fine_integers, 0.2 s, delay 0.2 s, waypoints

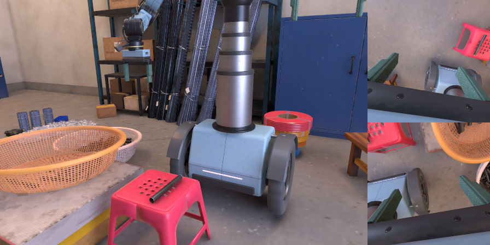R 236 -349 605, 0 0 -100, 0 -100 0, 110. L 476 355 805, 0 0 -100, 0 -100 0, 110. Camera 1156 393 759, -83 -47 -29, -49 87 -3
23640,-34921,60504,31408,22,1,11000,47575,35534,80498,31415,4,8,11000

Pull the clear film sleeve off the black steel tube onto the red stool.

23627,-34935,56099,31410,21,3,11000,47576,35532,76065,31419,8,4,11000
